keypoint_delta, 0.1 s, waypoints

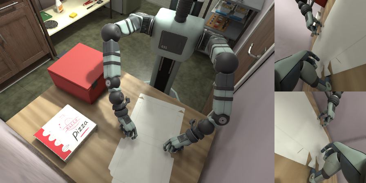R 17 790 307, -10 94 -32, 71 -16 -68, 38, tips 12 4 96, 12 74 97, 5 36 62, -8 34 56. L 233 789 234, -13 93 -34, 98 18 11, 38, tips 12 -4 96, 13 -74 97, 5 -37 62, -8 -34 55. Base. Camera 800, 7 81 59, 100 -8 0

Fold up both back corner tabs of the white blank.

R505500498503500497497501503t502500501i500501500m500500500r500500500 L496501501503501501494499500t501499500i500500500m500500500r500500500 B499500500
